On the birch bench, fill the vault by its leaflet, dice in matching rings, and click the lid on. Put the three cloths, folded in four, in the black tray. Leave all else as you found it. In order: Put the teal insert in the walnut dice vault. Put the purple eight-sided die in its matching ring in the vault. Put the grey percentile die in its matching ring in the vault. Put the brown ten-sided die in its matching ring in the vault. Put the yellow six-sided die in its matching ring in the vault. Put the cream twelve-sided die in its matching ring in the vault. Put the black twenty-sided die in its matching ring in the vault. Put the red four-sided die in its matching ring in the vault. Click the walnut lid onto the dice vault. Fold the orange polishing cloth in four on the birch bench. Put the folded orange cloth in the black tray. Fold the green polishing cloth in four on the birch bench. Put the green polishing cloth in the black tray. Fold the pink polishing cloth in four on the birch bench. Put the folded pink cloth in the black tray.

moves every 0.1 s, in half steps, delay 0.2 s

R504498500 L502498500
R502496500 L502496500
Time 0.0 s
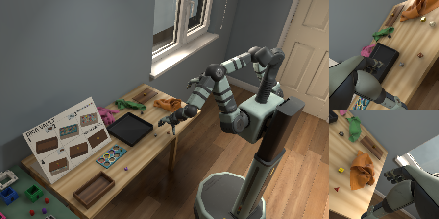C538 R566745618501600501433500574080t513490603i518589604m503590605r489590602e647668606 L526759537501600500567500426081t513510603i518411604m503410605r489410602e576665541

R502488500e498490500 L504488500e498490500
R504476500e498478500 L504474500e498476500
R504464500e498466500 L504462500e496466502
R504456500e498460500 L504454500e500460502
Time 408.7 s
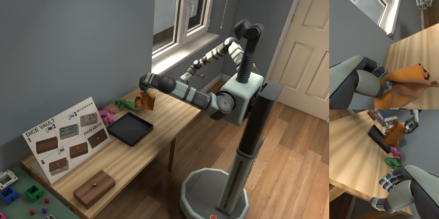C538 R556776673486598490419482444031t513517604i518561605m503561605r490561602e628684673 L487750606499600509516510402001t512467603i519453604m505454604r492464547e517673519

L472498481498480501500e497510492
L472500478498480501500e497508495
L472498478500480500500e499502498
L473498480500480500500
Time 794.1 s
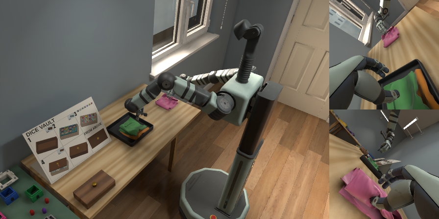C538 R532789656463578450453438437029t513519605i520560606m505560605r492534555e608739655 L482763565503600509474509404040t513487604i520434605m505434605r491467555e517673527

hold
R505498497
hold
R505498497502500499500
R504498499503500498500
R504496499505500497500
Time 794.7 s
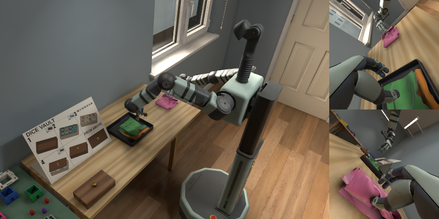C538 R532789656463579450453438437029t513519605i520560606m505560605r492534555e607740655 L482763565503600509474509404040t513487604i520434605m505434605r491467555e517673527

R503496498507500495500
R505496497507500495500
R506498498507500495500
R504498499507500495500
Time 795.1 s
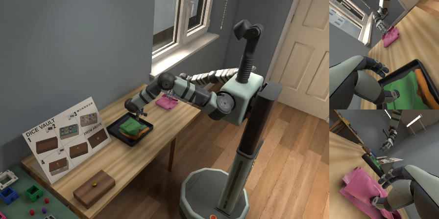C538 R533789656466581453452442435029t513519605i520560606m505560605r492534555e607739655 L482763565503600509474509404040t513487604i520434605m505434605r491467555e517673527

R504496499507500495500
R503496498507500495500
R503498498507500495500e493502493
R505498497507500495500
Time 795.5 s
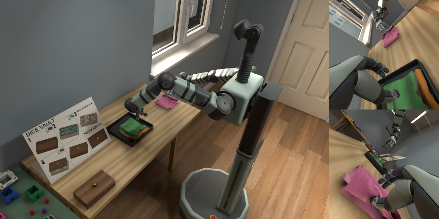C538 R533789656468585457450447432029t513519605i520560606m505560605r492534555e607738656 L482763565503600509474509404040t513487604i520434605m505434605r491467555e517673527

R506500498507500495500
R504498499507500495500
R503498498507500495500
R505496497507500495500
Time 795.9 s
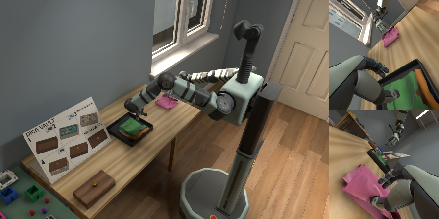C538 R533790657471588461448452429029t513519605i520560606m505560605r492534555e606738655 L482763565503600509474509404040t513487604i520434605m505434605r491467555e517673527

R506498498507500495500e498494501
R504498499507502495500e499490506
R504498499507502495500e498490504
R506498498507500495500e497494502
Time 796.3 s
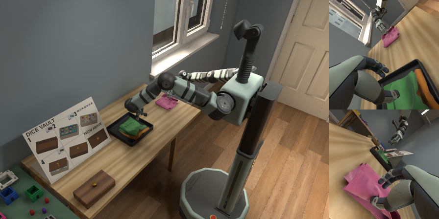C538 R533790657474590466447457427029t513519605i520560606m505560605r492534555e605738654 L482763565503600509474509404040t513487604i520434605m505434605r491467555e517673527

R506498498505500494500e497494502
R504498499505500494500e497494502
R504498499505500497500e497492502
R506500498505500497500e498494501
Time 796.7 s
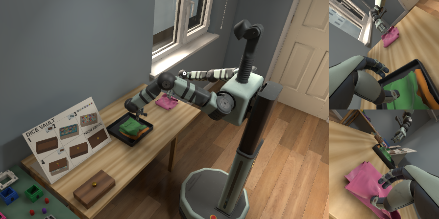C538 R534790657478593470445463425029t513519605i520560606m505560605r492534555e604736655 L482763565503600509474509404040t513487604i520434605m505434605r491467555e517673527

R506500498507500495500e497496500
R504500499507500495500e496496501
R504498499507500495500e496496501
R507498500507500495500e497496500
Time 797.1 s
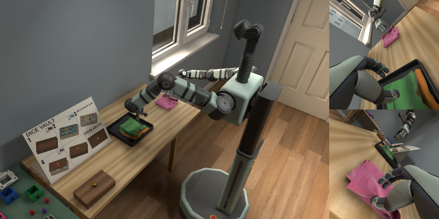C538 R534790658481595474444468424029t513519605i520560606m505560605r492534555e604736655 L482763565503600509474509404040t513487604i520434605m505434605r491467555e517673527

R507498500507500495500e497494500
R507500500507500495500e498494501
R506500501507500495500e496496501
R506500501507500495500e497498500
